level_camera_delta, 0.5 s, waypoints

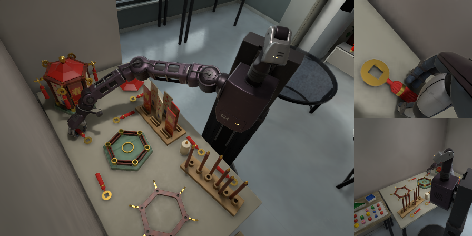R -364 892 563, 0 100 0, -68 0 -73, 30, tips 13 18 105, 20 61 105, 6 61 105, -8 34 52, -18 33 48. Base. Camera 910, 10 78 61, 99 -12 0

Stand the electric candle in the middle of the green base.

R500463500500500500499t500500500i500500500m500500500r500500504l501500502
